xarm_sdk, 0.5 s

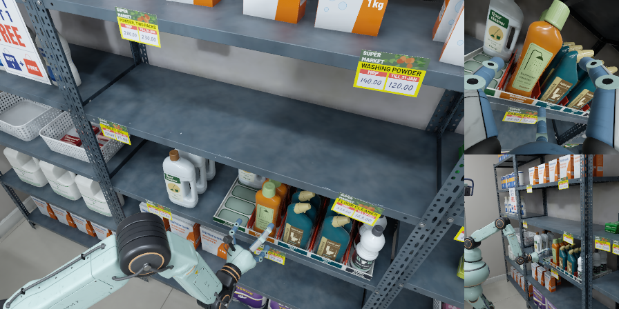R 556 -377 138, 99 -14 0, -14 -99 -3, 130, tips 0 -73 146, 63 37 147, -63 36 147. Base. Camera -35 -556 1071, 66 30 -69, 42 -91 0
arm.set_servo_cartesian([555.9, -377.4, 137.9, -84.1, -88.5, -103.9])
arm.set_gripper_position(779)
arm.move_thumb(0.0, -73.2, 146.3)
arm.move_index(63.4, 36.8, 146.9)
arm.move_middle(-63.0, 36.5, 146.7)
base.move(0.0, 0.0, 0.0)

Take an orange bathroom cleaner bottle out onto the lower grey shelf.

arm.set_servo_cartesian([579.6, -378.7, 138.0, -94.9, -88.6, -93.0])
arm.set_gripper_position(778)
arm.move_thumb(0.0, -73.1, 146.4)
arm.move_index(63.5, 36.7, 146.9)
arm.move_middle(-63.1, 36.0, 146.8)
base.move(-0.1, -0.1, 0.0)
